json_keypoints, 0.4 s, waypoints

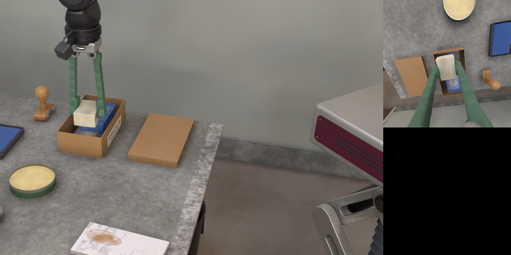R 532 446 96, -1 -1 -100, 67 74 -1, 38. Camera -425 867 689, 69 -50 -52, -56 -83 5
{"arm": {"points": [532.5, 447.3, 215.6, 512.5, 425.0, 95.9, 551.0, 467.8, 95.4]}}

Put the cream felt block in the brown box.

{"arm": {"points": [542.9, 451.1, 209.3, 523.8, 430.7, 89.3, 563.0, 470.6, 89.3]}}
